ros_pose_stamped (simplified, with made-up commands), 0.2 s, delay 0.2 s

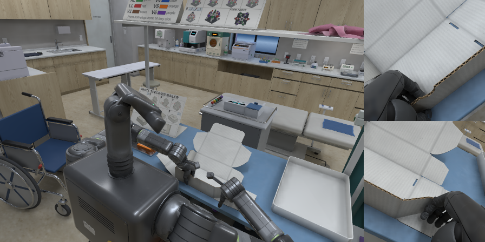R 417 -165 36, 0 24 -97, 100 -2 0, 50, tips 15 14 124, 21 78 125, 4 79 125, -13 80 122, -28 82 110. L 433 40 17, -20 -1 -98, -98 8 19, 0, tips 16 -44 121, 19 -57 123, 4 -58 123, -12 -57 121, -28 -58 109. Base. Camera -287 -373 788, 75 48 -45, 56 -83 4
right_pose: {position: {x: 0.4168, y: -0.1653, z: 0.0364}, orientation: {x: -0.710, y: -0.694, z: -0.085, w: 0.085}}
right_gripper: {position: 0.0497}
right_thumb: {thumb_x: 0.0152, thumb_y: 0.0141, thumb_z: 0.1241}
right_index: {index_x: 0.0206, index_y: 0.0781, index_z: 0.1248}
right_middle: {middle_x: 0.0042, middle_y: 0.0795, middle_z: 0.1250}
right_ring: {ring_x: -0.0125, ring_y: 0.0796, ring_z: 0.1216}
right_little: {little_x: -0.0278, little_y: 0.0822, little_z: 0.1096}
left_pose: {position: {x: 0.4326, y: 0.0405, z: 0.0174}, orientation: {x: 0.674, y: -0.732, z: -0.064, w: 0.075}}
left_gripper: {position: 0.0000}
left_thumb: {thumb_x: 0.0155, thumb_y: -0.0443, thumb_z: 0.1207}
left_index: {index_x: 0.0191, index_y: -0.0574, index_z: 0.1235}
left_middle: {middle_x: 0.0040, middle_y: -0.0577, middle_z: 0.1230}
left_ring: {ring_x: -0.0123, ring_y: -0.0567, ring_z: 0.1210}
left_little: {little_x: -0.0279, little_y: -0.0584, little_z: 0.1092}
base: {forward: 0.0000, left: 0.0000, turn_left: 0.000}

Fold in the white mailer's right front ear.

right_pose: {position: {x: 0.4497, y: -0.1092, z: 0.0349}, orientation: {x: -0.703, y: -0.685, z: -0.136, w: 0.133}}
right_gripper: {position: 0.0501}
right_thumb: {thumb_x: 0.0153, thumb_y: 0.0142, thumb_z: 0.1242}
right_index: {index_x: 0.0216, index_y: 0.0801, index_z: 0.1258}
right_middle: {middle_x: 0.0041, middle_y: 0.0788, middle_z: 0.1250}
right_ring: {ring_x: -0.0125, ring_y: 0.0794, ring_z: 0.1214}
right_little: {little_x: -0.0277, little_y: 0.0816, little_z: 0.1095}
left_pose: {position: {x: 0.4298, y: 0.0419, z: 0.0107}, orientation: {x: 0.675, y: -0.731, z: -0.071, w: 0.078}}
left_thumb: {thumb_x: 0.0188, thumb_y: -0.0667, thumb_z: 0.1086}
left_index: {index_x: 0.0196, index_y: -0.0402, index_z: 0.1164}
left_middle: {middle_x: 0.0047, middle_y: -0.0520, middle_z: 0.1203}
left_ring: {ring_x: -0.0120, ring_y: -0.0541, ring_z: 0.1201}
left_little: {little_x: -0.0280, little_y: -0.0583, little_z: 0.1092}
base: {forward: 0.0001, left: -0.0001, turn_left: 0.000}
